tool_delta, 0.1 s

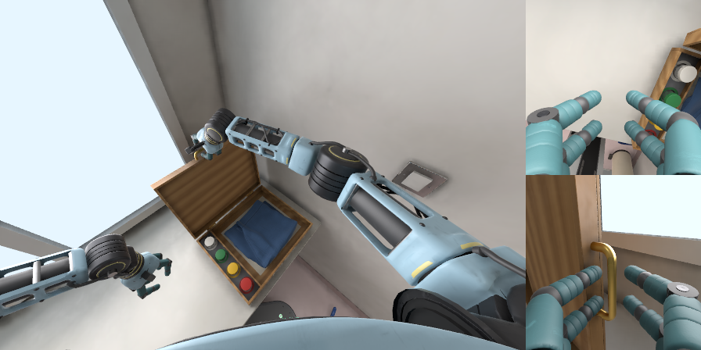R -216 436 497, -49 74 45, -55 -67 50, 22, tips 19 -19 131, 19 19 131, -19 19 131, -19 -19 131. L -324 615 105, 0 100 0, 46 0 89, 25, tips 19 21 131, 19 -20 131, -19 -20 131, -19 20 131. Base. Head -8 50. Camera 856, 0 77 64, 100 0 0

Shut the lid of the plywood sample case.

R500500500500500500492t500506500i500495500m500495500r500505500 L500500500500500500501t500501500i500500500m500501500r500500500 B500500500 E501500
